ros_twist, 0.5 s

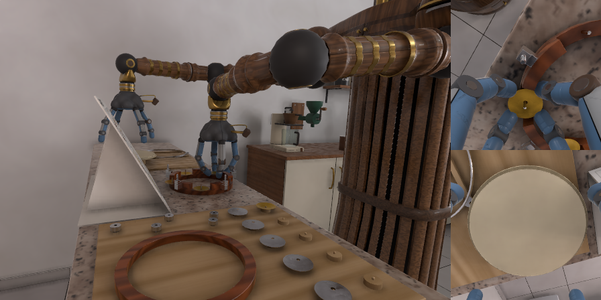R 800 -486 992, 0 0 -100, 89 45 0, 195, tips 0 -110 179, 109 0 179, 0 109 179, -109 0 179. L 526 -190 899, 0 0 -100, 17 99 0, 39, tips 0 29 179, 30 0 179, 0 -30 179, -30 0 178. Base. Camera 864 655 1121, -39 -91 -16, -92 39 3

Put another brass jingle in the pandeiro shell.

right_twist: {linear: {x: 0.000, y: 0.000, z: 0.000}, angular: {x: 0.00, y: 0.00, z: 0.00}}
right_gripper: {position: 0.195}
right_thumb: {thumb_x: 0.000, thumb_y: 0.000, thumb_z: 0.000}
right_index: {index_x: 0.000, index_y: 0.000, index_z: 0.000}
right_middle: {middle_x: 0.000, middle_y: 0.000, middle_z: 0.000}
right_ring: {ring_x: 0.000, ring_y: 0.000, ring_z: 0.000}
left_twist: {linear: {x: 0.001, y: -0.001, z: -0.008}, angular: {x: 0.00, y: 0.00, z: 0.00}}
left_gripper: {position: 0.025}
left_thumb: {thumb_x: 0.000, thumb_y: 0.008, thumb_z: 0.002}
left_index: {index_x: 0.010, index_y: 0.002, index_z: 0.004}
left_middle: {middle_x: -0.002, middle_y: -0.010, middle_z: 0.006}
left_ring: {ring_x: -0.008, ring_y: -0.002, ring_z: 0.004}
cmd_vel: {linear: {x: 0.000, y: 0.000}, angular: {z: 0.000}}
